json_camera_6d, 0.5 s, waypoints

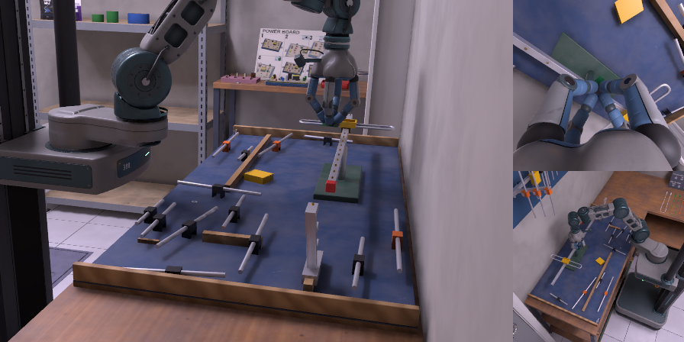R 177 -127 1362, -4 96 29, 31 -27 91, 9, tips 0 -14 155, 15 0 155, 0 13 154, -15 0 155. Base. Camera 445, 3 -96 -29
{"arm": {"position": [0.177, -0.127, 1.362], "rotation": [-0.949, -0.128, 0.289, 0.314, -0.266, 0.911], "gripper": 0.009, "thumb": [0.000, -0.014, 0.155], "index": [0.015, 0.000, 0.155], "middle": [0.000, 0.013, 0.154], "ring": [-0.015, 0.000, 0.155]}, "base": [0.000, 0.000, 0.000]}

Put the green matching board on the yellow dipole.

{"arm": {"position": [0.231, -0.155, 1.468], "rotation": [-0.977, -0.090, 0.191, 0.209, -0.281, 0.937], "gripper": 0.000, "thumb": [0.000, -0.011, 0.153], "index": [0.005, 0.000, 0.150], "middle": [0.000, 0.006, 0.151], "ring": [-0.006, 0.000, 0.150]}, "base": [0.000, 0.000, 0.000]}
